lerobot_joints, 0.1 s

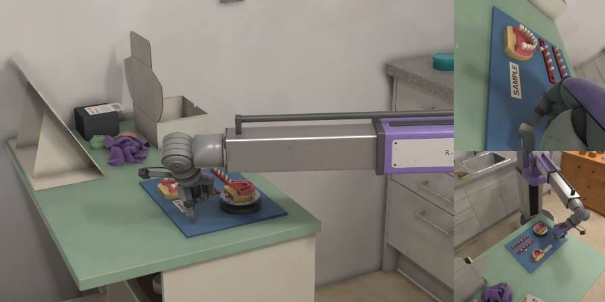R joints 11 89 287 -37 -97 92, 769 -247 28, -9 3 -100, -28 -96 0, 0, tips 17 36 104, 20 56 104, 7 34 78, -8 30 71, -17 31 64. Torso joints 599. Base. Camera 889 1336 812, -12 -92 -37, -99 14 -2
{"j1.pos": 10.7, "j2.pos": 88.5, "j3.pos": 287.2, "j4.pos": -36.5, "j5.pos": -96.6, "j6.pos": 92.2, "grip.pos": 0, "thumb_x.pos": 17.4, "thumb_y.pos": 36.4, "thumb_z.pos": 103.8, "index_x.pos": 19.6, "index_y.pos": 56.5, "index_z.pos": 103.6, "middle_x.pos": 6.7, "middle_y.pos": 33.8, "middle_z.pos": 78.2, "ring_x.pos": -7.9, "ring_y.pos": 29.6, "ring_z.pos": 71.3, "little_x.pos": -17.4, "little_y.pos": 30.8, "little_z.pos": 63.8, "t1.pos": 599.4, "forward.pos": 0.0, "left.pos": 0.0, "turn_left.pos": 0.0}

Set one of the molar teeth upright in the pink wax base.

{"j1.pos": 10.5, "j2.pos": 88.5, "j3.pos": 285.8, "j4.pos": -37.5, "j5.pos": -95.6, "j6.pos": 84.4, "grip.pos": 0, "thumb_x.pos": 17.4, "thumb_y.pos": 37.4, "thumb_z.pos": 102.8, "index_x.pos": 19.4, "index_y.pos": 53.8, "index_z.pos": 102.8, "middle_x.pos": 6.6, "middle_y.pos": 33.7, "middle_z.pos": 78.0, "ring_x.pos": -8.1, "ring_y.pos": 29.4, "ring_z.pos": 70.1, "little_x.pos": -16.8, "little_y.pos": 31.0, "little_z.pos": 64.3, "t1.pos": 599.4, "forward.pos": -0.2, "left.pos": 0.1, "turn_left.pos": 0.0}
